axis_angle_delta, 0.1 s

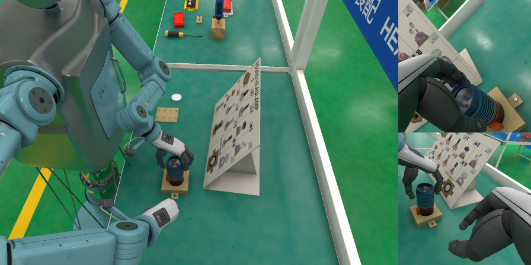R 301 -308 182, -27 40 -88, 83 56 0, 12, tips 16 28 124, 15 66 125, 6 43 74. L 320 -103 109, 1 -1 -100, -100 0 -1, 58, tips 15 -10 125, 24 -84 126, 6 -83 126. Base. Camera 414 -670 904, -2 67 -75, 100 4 1

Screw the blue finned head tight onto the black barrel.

right position: 0.0 0.0 0.0; gripper: 1.2; thumb: 0.0 0.0 0.0; index: 0.0 0.0 0.0; middle: 0.0 0.1 0.0
left position: 0.0 0.1 0.0; rotation: 0.95 0.26 0.19 0.5; gripper: 5.9; thumb: 0.0 0.0 0.0; index: 0.0 0.0 0.0; middle: 0.0 0.0 0.0
